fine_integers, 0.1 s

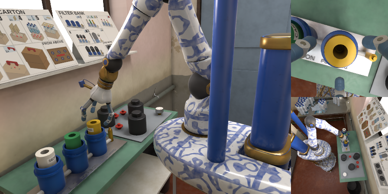R 447 217 184, 39 20 -90, 2 -98 -21, 84, tips 0 -46 146, 40 22 147, -50 29 147. Base. Camera -276 679 541, 64 -70 -32, -75 -66 -5
44698,21710,18369,-28719,291,-5811,8378,0,-4596,14645,3996,2237,14675,-5005,2913,14685,0,0,0

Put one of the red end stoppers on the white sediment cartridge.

44729,21673,18442,-28759,311,-5804,7725,0,-4689,14647,4091,2309,14675,-4089,2375,14688,14,-14,2
